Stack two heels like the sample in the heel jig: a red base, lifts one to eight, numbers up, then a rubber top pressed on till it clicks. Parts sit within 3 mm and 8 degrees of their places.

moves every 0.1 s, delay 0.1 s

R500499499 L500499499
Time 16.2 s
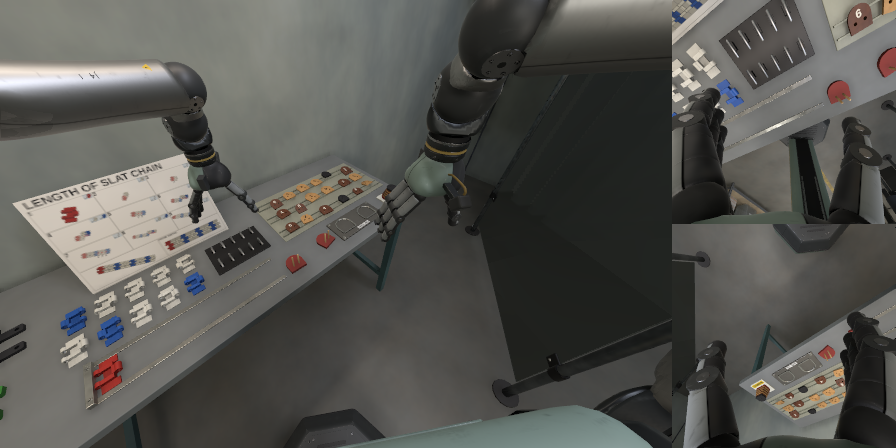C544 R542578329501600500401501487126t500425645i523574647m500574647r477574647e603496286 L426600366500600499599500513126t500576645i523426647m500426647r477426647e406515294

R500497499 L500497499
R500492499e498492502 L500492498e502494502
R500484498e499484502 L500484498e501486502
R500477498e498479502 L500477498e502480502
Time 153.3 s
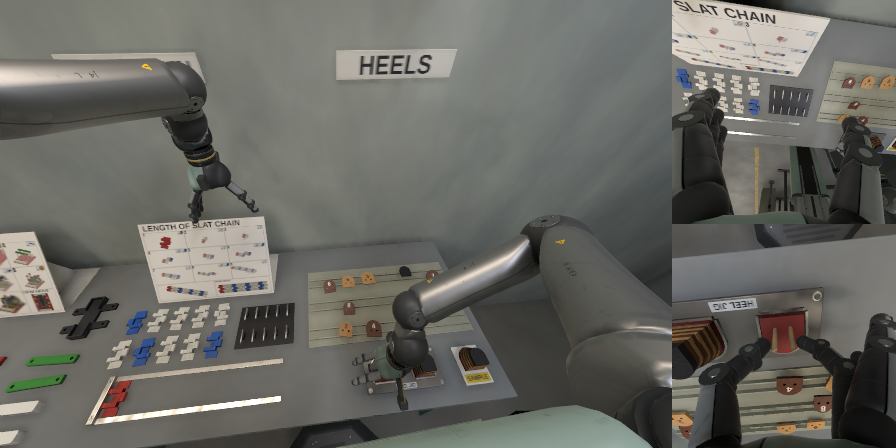C544 R536684291497600505400498490030t500475645i523592638m500522647r477584642e598576314 L426599365500600499599500513126t500576645i523426647m500426647r477426647e406515294

Rt500488500i500508493m500512500r500512492
Rt500487500i500507494m500512500r500510493
Rm500509500r500508494
hold
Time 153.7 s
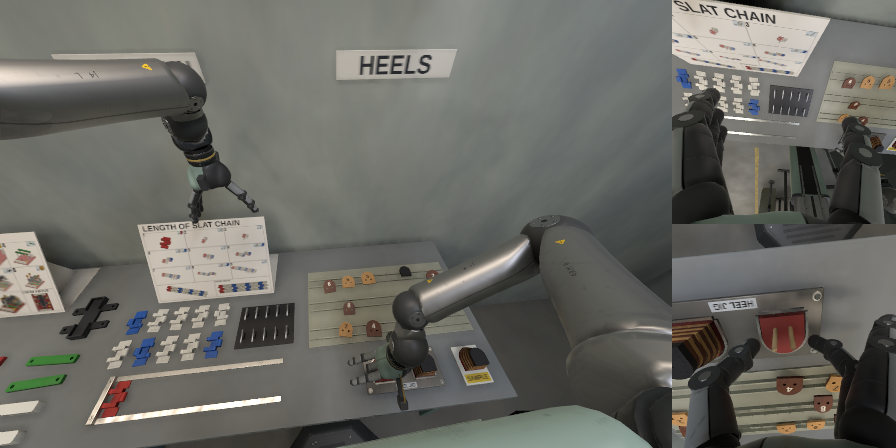C544 R536684291497600505400498490056t500462645i523597634m500536647r477599632e598576314 L426599365500600499599500513126t500576645i523426647m500426647r477426647e406515294

hold
Ri500504496
Rr500501499
hold
Ri500504496
Ri500504496
hold
R501496502
R502491507
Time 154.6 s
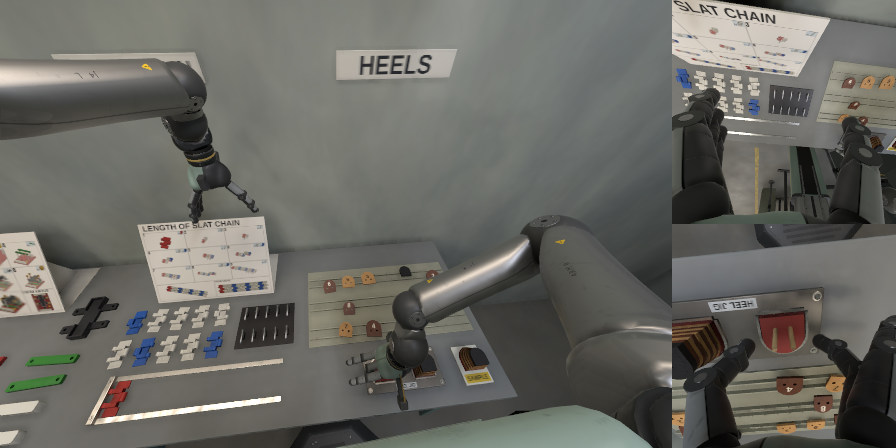C544 R536684291497600505400498490063t500458645i523600632m500540647r477602629e598576314 L426599365500600499599500513126t500576645i523426647m500426647r477426647e406515294

R510488517499500500500
R523489529
R533494536
R538498538
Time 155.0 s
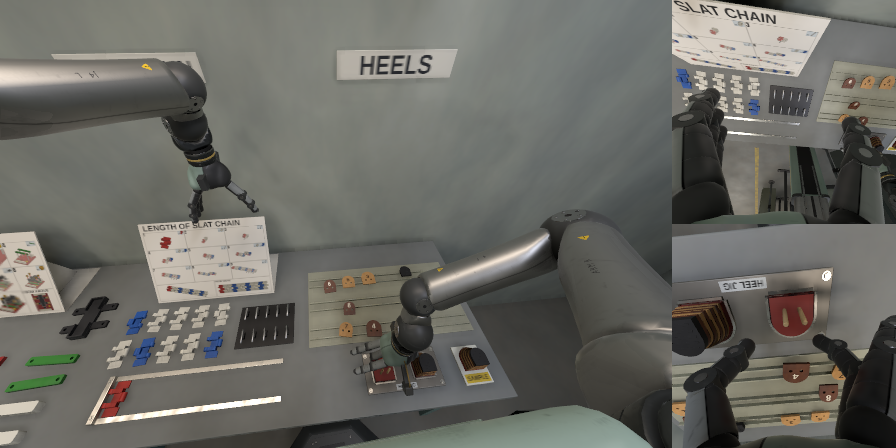C544 R541680299498600504400498490064t500458645i523600632m500540647r477602629e606570311 L426600365500600499599500513126t500576645i523426647m500426647r477426647e407515294

R540500538499500499500e526485481
R540501539e521486484
R540501539e517490485
R540501538e514492487
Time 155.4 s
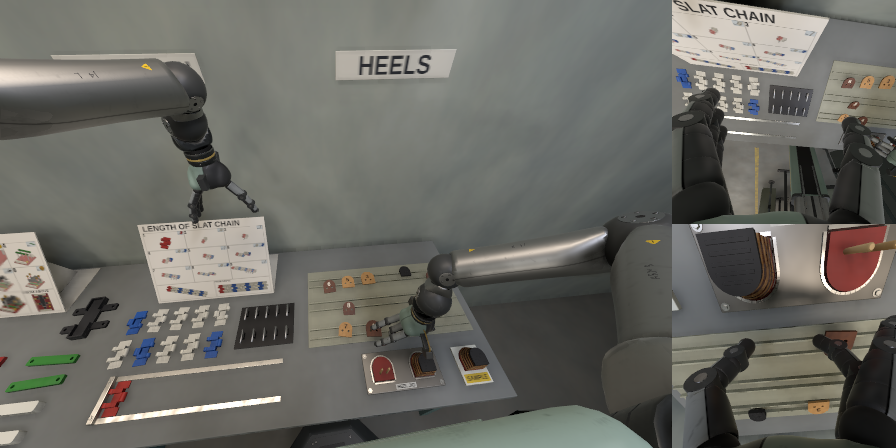C544 R558680315498600503400498490064t500458645i523600632m500540647r477602629e618564302 L426599365500600499599500513126t500576645i523426647m500426647r477426647e406515294

R539501537500499500500e509498490
R539501538499499500500e507502492
R540502537499500499500e502504497
R540501538e498502502
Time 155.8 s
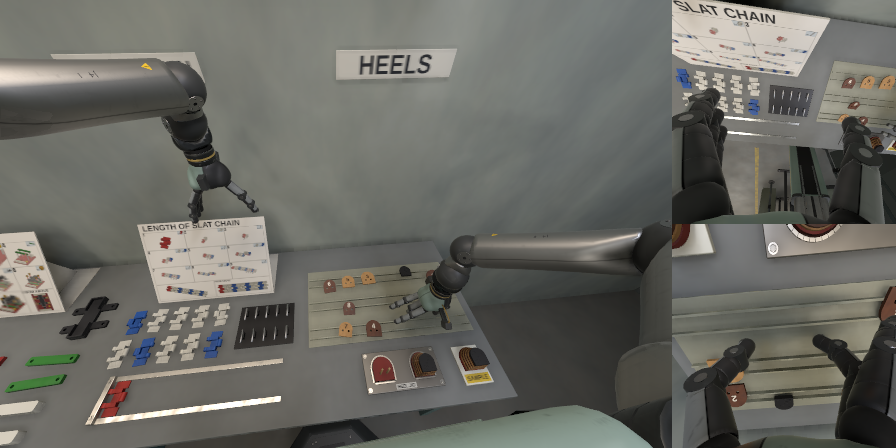C544 R575681332498600501401498490064t500458645i523600632m500540647r477602629e624562296 L426599365500600499599500513126t500576645i523426647m500426647r477426647e406515294

R538501537500500499500e494500507
R537502536
R529503529
R518505518500500500500
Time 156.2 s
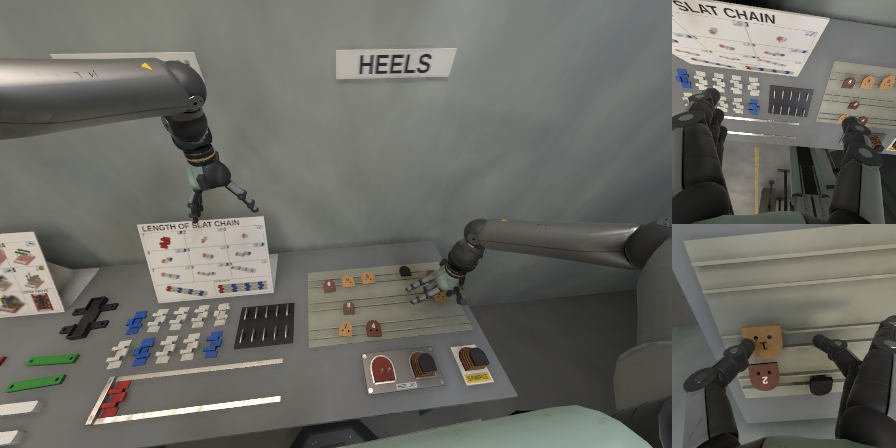C544 R593682348498600500401498490064t500458645i523600632m500540647r477602629e622562297 L426599365500600499599500513126t500576645i523426647m500426647r477426647e406514294

R509504508
R503501502500500499500
R500499499
hold
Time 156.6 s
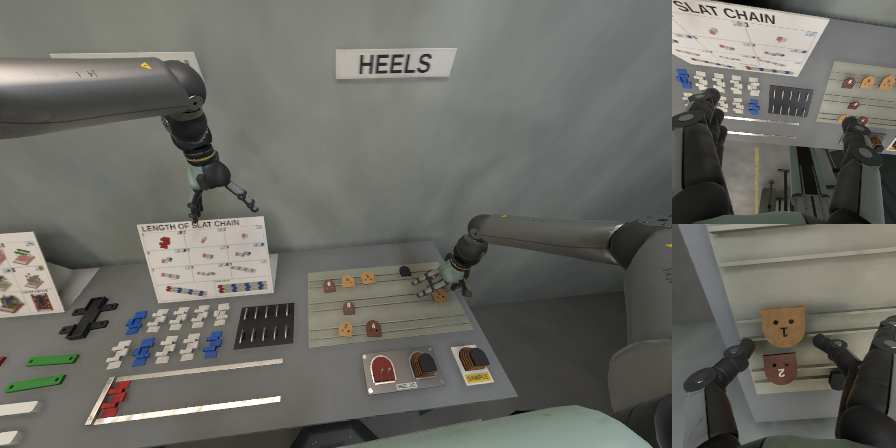C544 R598684353498600500401498490064t500458645i523600632m500540647r477602629e620563299 L426599365500600499599500513126t500576645i523426647m500426647r477426647e406514293

hold
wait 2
R498498499
hold
hold
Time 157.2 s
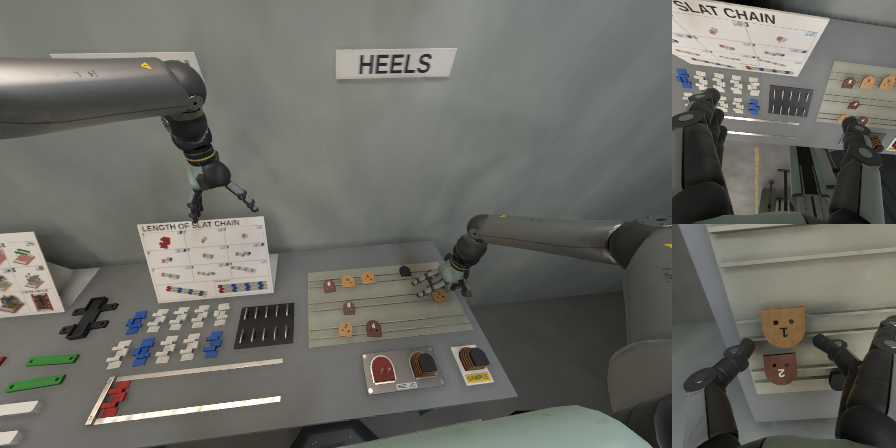C544 R598684353499600500401499490064t500458645i523600632m500540647r477602629e620563299 L426599365500600499599500513126t500576645i523426647m500426647r477426647e406514294

hold
R499504498
R499510498
R499514498500500499500
R499516498
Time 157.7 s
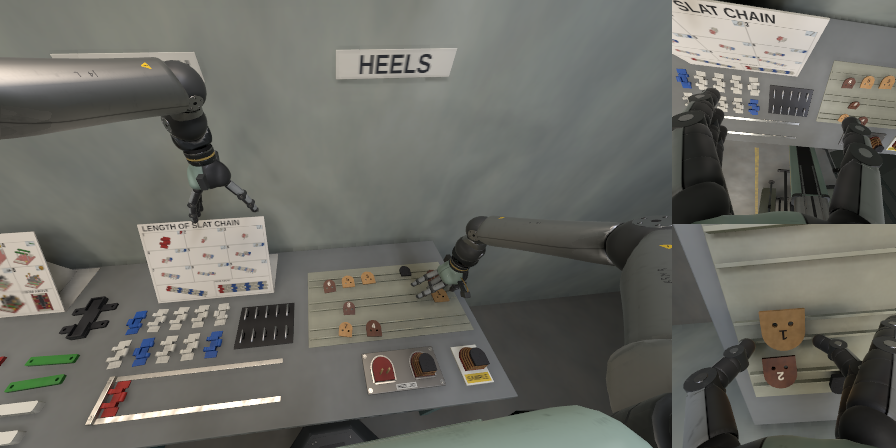C544 R598686353499600500401499490064t500458645i523600632m500540647r477602629e619565300 L426599365500600499599500513126t500576645i523426647m500426647r477426647e406514294

R499513498
R499508498
R499503499
hold
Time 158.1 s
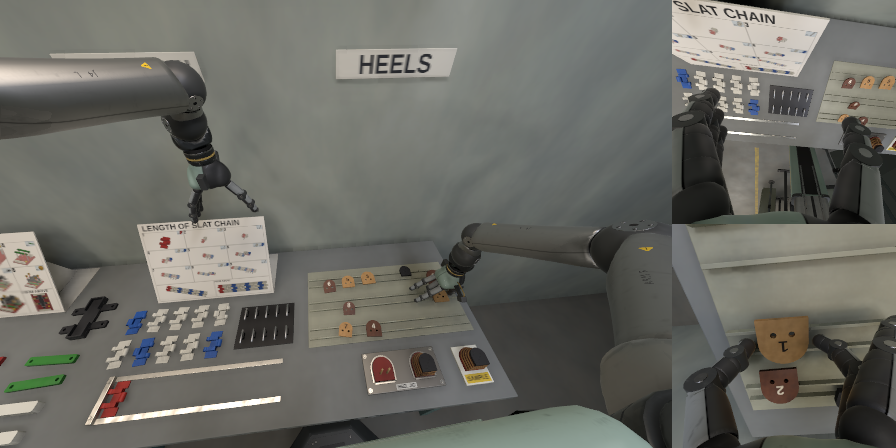C544 R598692353500600499401499490064t500458645i523600632m500540647r477602629e617568301 L426599365500600499599500513126t500576645i523426647m500426647r477426647e406514293

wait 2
Rt500503500i500503497m500496500
Rt500505500m500495500
hold
Rt500505500i500503497m500495500
